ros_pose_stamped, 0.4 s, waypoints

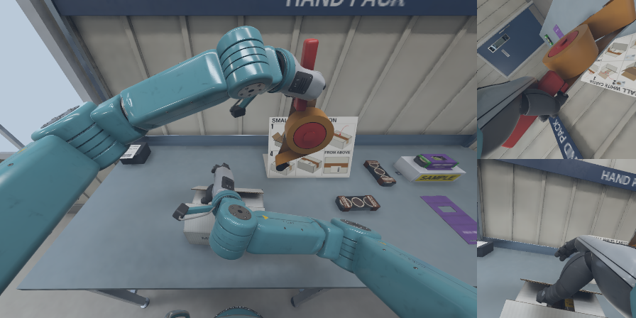R 422 84 245, 43 48 -77, 90 -29 32, 80, tips 15 -1 124, 21 94 126, 4 94 125. L 535 -149 504, 96 -24 -12, 26 94 23, 0, tips 45 -69 100, 19 -31 88, 6 -30 78. Base. Head 0 42. Camera 122 0 620, 74 0 -67, 0 -100 0
right_pose: {position: {x: 0.4217, y: 0.0839, z: 0.2449}, orientation: {x: -0.729, y: -0.593, z: -0.337, w: 0.053}}
right_gripper: {position: 0.0797}
right_thumb: {thumb_x: 0.0151, thumb_y: -0.0006, thumb_z: 0.1244}
right_index: {index_x: 0.0212, index_y: 0.0937, index_z: 0.1256}
right_middle: {middle_x: 0.0042, middle_y: 0.0944, middle_z: 0.1251}
left_pose: {position: {x: 0.5347, y: -0.1490, z: 0.5044}, orientation: {x: 0.176, y: 0.727, z: -0.003, w: 0.664}}
left_gripper: {position: 0.0000}
left_thumb: {thumb_x: 0.0451, thumb_y: -0.0694, thumb_z: 0.0996}
left_index: {index_x: 0.0189, index_y: -0.0311, index_z: 0.0880}
left_middle: {middle_x: 0.0062, middle_y: -0.0304, middle_z: 0.0775}
base: {forward: 0.0000, left: 0.0000, turn_left: 0.000}
head: {pan: 0.000, tilt: 0.733}

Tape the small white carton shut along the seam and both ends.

right_pose: {position: {x: 0.4294, y: 0.0785, z: 0.2469}, orientation: {x: -0.772, y: -0.481, z: -0.391, w: 0.139}}
right_gripper: {position: 0.0803}
right_thumb: {thumb_x: 0.0151, thumb_y: -0.0012, thumb_z: 0.1241}
right_index: {index_x: 0.0212, index_y: 0.0941, index_z: 0.1253}
right_middle: {middle_x: 0.0041, middle_y: 0.0937, middle_z: 0.1251}
left_pose: {position: {x: 0.5344, y: -0.1488, z: 0.5052}, orientation: {x: 0.175, y: 0.729, z: -0.005, w: 0.661}}
left_thumb: {thumb_x: 0.0398, thumb_y: -0.0829, thumb_z: 0.0832}
left_index: {index_x: 0.0187, index_y: -0.0299, index_z: 0.0868}
left_middle: {middle_x: 0.0058, middle_y: -0.0316, middle_z: 0.0680}
base: {forward: -0.0005, left: 0.0000, turn_left: 0.001}
